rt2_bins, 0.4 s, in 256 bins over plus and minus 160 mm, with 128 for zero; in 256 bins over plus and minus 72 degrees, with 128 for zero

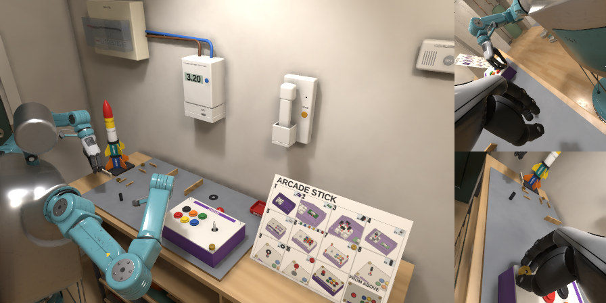R 369 -334 95, 0 0 -100, 63 78 0, 13, tips 15 32 124, 23 61 125, 6 61 125. L 386 75 144, 0 0 -100, 18 98 0, 15, tips 15 -32 124, 24 -62 125, 6 -61 125. Base. Camera -238 -1089 842, 71 53 -46, 59 -80 -1

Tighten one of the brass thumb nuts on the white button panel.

0 128 128 128 128 128 112 212 127 118 131 128 132 129 128 132 129 128 128 128 128 128 128 216 128 128 128 128 128 128 128 128 128 128 128 128
